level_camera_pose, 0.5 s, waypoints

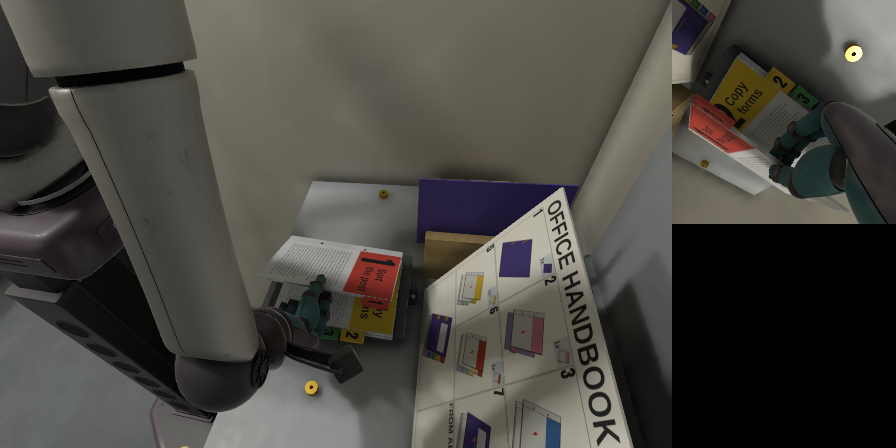R -84 451 301, 23 19 95, -5 98 -19, 0, tips 15 39 125, 23 54 125, 7 53 125, -10 42 56, -22 42 51. Base. Camera 586, -10 72 68, 99 13 0
R479613325523519595495598481000t500500500i500500500m500500500r500500500l500500500 B500500500

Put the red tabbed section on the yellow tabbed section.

R479617326521520596499598480000t500516494i498493497m499493497r500501499
